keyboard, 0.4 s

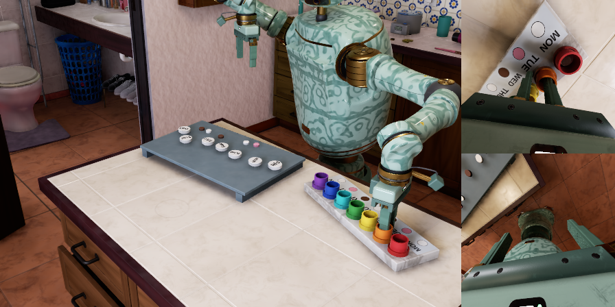R 49 477 1692, 0 100 0, -34 0 94, 110. L 344 652 940, 0 100 0, -60 0 -80, 23. Base. Camera 701, 0 44 90, 100 1 0

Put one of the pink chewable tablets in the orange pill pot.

L> d2 w6
